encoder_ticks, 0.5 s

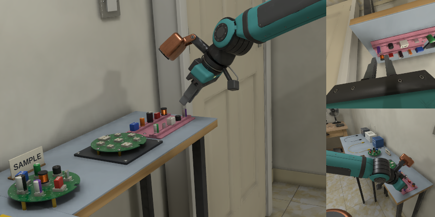R joints 23 -12 122 22 33 -33, 623 -188 63, 64 -5 -76, 8 100 0, 23. Camera 151 875 342, 44 -86 -25, -89 -44 -7
2308,1913,3437,2296,2422,1678,23

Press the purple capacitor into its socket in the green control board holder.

2305,1929,3456,2316,2388,1657,23
